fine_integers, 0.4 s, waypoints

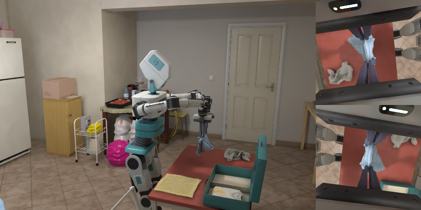R 487 -54 226, 1 7 -100, 100 -1 1, 7. L 488 49 227, 0 -7 -100, -100 1 -1, 5. Base. Camera 860 -2086 895, -33 92 -21, 94 34 0
48665,-5424,22582,-21949,-21815,-845,677,48823,4899,22681,21814,-21980,794,478,0,0,0

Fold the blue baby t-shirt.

47714,-5301,23069,-21917,-21795,-776,774,47839,5044,23185,21770,-21958,718,203,-9,-1,1
